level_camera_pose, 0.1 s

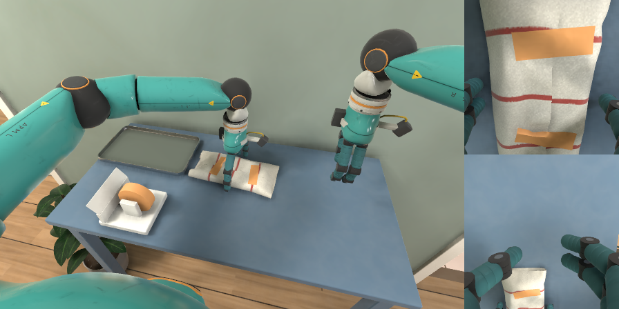R 231 381 362, -1 100 -2, -26 -3 -96, 41, tips 0 -30 145, 12 29 146, -12 29 147. L 8 512 480, 1 100 -1, -31 0 -95, 124, tips 0 71 145, 12 -70 146, -12 -70 146. Base. Camera 539, 0 69 72, 100 0 0
R558595341499600498474497404041t500500500i500500500m500500500 L502628370501600499469500405124t500500500i500500500m500500500 B500500500

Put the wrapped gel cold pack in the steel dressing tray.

Ri500500501 L502631370501600499469500405123i500501500
